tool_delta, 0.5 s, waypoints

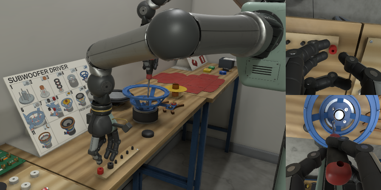R 37 269 1171, 10 99 -3, 31 0 95, 28, tips 0 -19 144, 23 -3 141, 0 27 146, -23 3 143. L -108 458 749, 1 100 -1, -48 0 -88, 18, tips 0 18 145, 23 -15 147, 0 -17 146, -23 20 108. Base. Camera 1380, 1 32 95, 100 -3 0

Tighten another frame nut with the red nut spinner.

R498499499487501373485t500505499i500500500m500492498r499499499 L500500500500500500499t500500500i500500500m500500500r500500500 B500500500
